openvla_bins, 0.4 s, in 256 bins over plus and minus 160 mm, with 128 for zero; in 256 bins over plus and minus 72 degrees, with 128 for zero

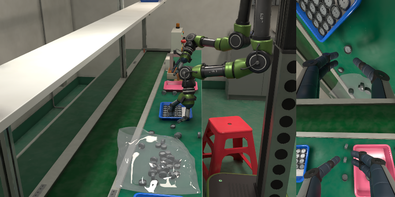R 173 -168 2099, -51 80 32, 2 -36 93, 26, tips 0 -22 145, 12 21 147, -12 21 147. L 141 96 1657, -43 79 45, 61 61 -50, 35, tips 0 27 146, 12 -26 146, -12 -25 146. Base. Camera 749, -2 -93 -36

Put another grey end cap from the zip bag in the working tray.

128 128 128 128 128 128 54 128 128 128 128 128 128 128 128 128 123 128 132 140 71 79 71 128 128 128 128 128 128 128 128 128 128 128 128
